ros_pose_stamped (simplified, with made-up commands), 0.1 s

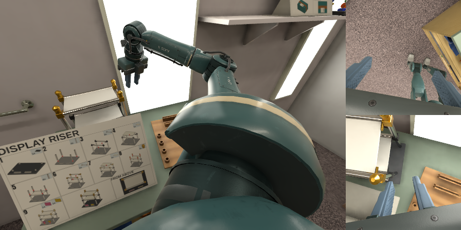R 475 -503 310, 33 -7 -94, -22 -98 -1, 34. L 415 340 300, 0 0 -100, 0 -100 0, 110. Base. Head -64 38. Camera 67 -76 572, 34 -71 -62, -90 -44 0
right_pose: {position: {x: 0.4750, y: -0.5030, z: 0.3097}, orientation: {x: 0.979, y: -0.109, z: 0.172, w: 0.016}}
right_gripper: {position: 0.0339}
left_pose: {position: {x: 0.4153, y: 0.3401, z: 0.2998}, orientation: {x: 1.000, y: 0.000, z: 0.000, w: 0.001}}
left_gripper: {position: 0.1100}
base: {forward: 0.0000, left: 0.0000, turn_left: 0.000}
head: {pan: -1.117, tilt: 0.669}

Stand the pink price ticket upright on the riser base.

right_pose: {position: {x: 0.4748, y: -0.5036, z: 0.3093}, orientation: {x: 0.979, y: -0.109, z: 0.173, w: 0.015}}
left_pose: {position: {x: 0.4151, y: 0.3394, z: 0.2998}, orientation: {x: 1.000, y: 0.000, z: 0.000, w: 0.000}}
base: {forward: -0.0078, left: -0.0108, turn_left: -0.021}
